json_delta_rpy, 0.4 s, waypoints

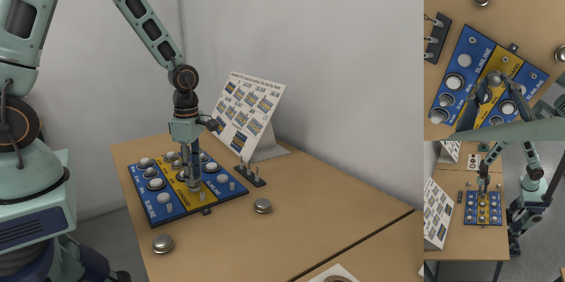R 403 8 53, 0 0 -100, -71 -70 0, 43. Base. Camera 188 -591 435, 39 83 -40, 89 -45 -6

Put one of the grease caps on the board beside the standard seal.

{"arm": {"position": {"x": 0.6, "y": 1.5, "z": -9.2}, "grip": 0.24}, "base": {"forward": 0.1, "left": 0.0, "turn_left": 0.0}}
